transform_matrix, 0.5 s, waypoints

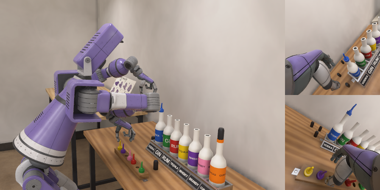R 336 44 113, 0 0 -100, 97 -24 0, 56, tips 15 11 124, 23 82 126, 6 82 125, -10 41 66. L 527 135 349, 1 -1 -100, -94 34 -1, 52, tips 15 -13 125, 24 -80 125, 6 -80 126, -10 -40 66. Base. Camera -204 -1298 703, 43 88 -22, 90 -43 2
right matrix: 0.242 0.970 -0.003 0.336 0.970 -0.242 -0.003 0.044 -0.004 -0.002 -1.000 0.113; gripper: 0.056; thumb: 0.015 0.011 0.124; index: 0.023 0.082 0.126; middle: 0.006 0.082 0.125; ring: -0.010 0.041 0.066
left matrix: -0.345 -0.939 0.006 0.527 -0.939 0.345 -0.006 0.135 0.003 -0.008 -1.000 0.349; gripper: 0.052; thumb: 0.015 -0.013 0.125; index: 0.024 -0.080 0.125; middle: 0.006 -0.080 0.126; ring: -0.010 -0.040 0.066
base: 0.000 0.000 0.000

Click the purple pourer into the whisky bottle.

right matrix: 0.249 0.969 -0.001 0.330 0.969 -0.249 0.001 0.053 0.001 -0.002 -1.000 0.107; middle: 0.006 0.083 0.125; ring: -0.010 0.041 0.065
left matrix: -0.270 -0.963 0.001 0.505 -0.963 0.270 0.000 0.253 0.000 -0.001 -1.000 0.360; thumb: 0.016 -0.013 0.125; ring: -0.010 -0.041 0.065
